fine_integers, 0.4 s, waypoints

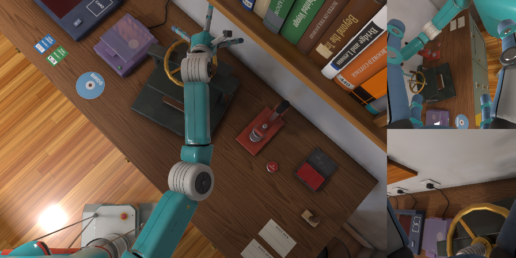R 757 -497 374, 83 -20 -53, -52 10 -85, 126, tips 0 -104 100, 104 0 100, 0 104 100, -104 0 100. L 327 48 716, -31 -78 -55, -95 30 10, 126, tips 0 73 123, 73 0 123, 0 -73 123, -73 0 123. Camera 240 -439 1285, 22 -1 -97, -2 -100 0
75693,-49701,37363,-14550,18089,-10209,12610,0,-10396,10011,10400,0,10029,0,10395,10034,-10400,0,10028,32706,4779,71599,13544,-17509,6123,12610,0,7274,12311,7281,0,12307,0,-7281,12307,-7281,0,12307

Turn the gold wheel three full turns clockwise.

77655,-50953,37464,-14444,18123,-10126,12610,0,-10501,9853,10527,0,9885,0,10527,9889,-10528,0,9887,32643,4768,71586,13542,-17517,6132,12610,0,7274,12311,7282,0,12307,0,-7281,12307,-7281,0,12307
